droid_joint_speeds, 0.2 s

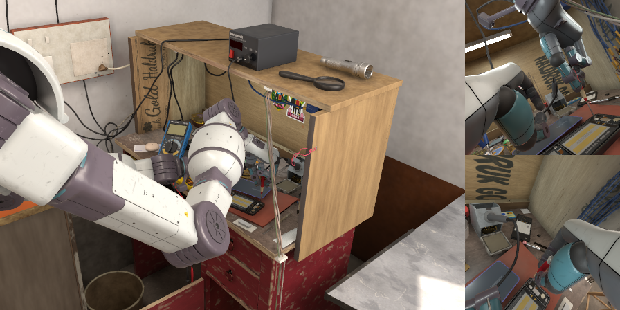R joints 57 6 -47 79 -6 -103 94, 792 -5 855, 9 5 -99, 57 -82 2, 0, tips 21 44 153, 24 70 155, 9 56 79. L joints 27 21 -26 90 -24 -8 55, 791 98 827, 69 -31 -65, -65 11 -75, 0, tips 24 -45 133, 27 -72 136, 9 -54 92. Torso joints 528. Base. Camera -74 -853 1592, 58 66 -47, 76 -65 3

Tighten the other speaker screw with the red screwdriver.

[0.03, 0.01, -0.02, 0.02, 0.03, -0.03, -0.03, 1.00, 0.000, 0.000, 0.000, 0.000, 0.000, 0.000, 0.000, 0.000, 0.000, 0.00, 0.01, 0.00, 0.00, 0.01, 0.01, 0.01, 1.00, 0.000, 0.000, 0.000, 0.000, 0.000, 0.000, 0.000, 0.000, 0.000, -0.001, 0.000, 0.000, 0.00]
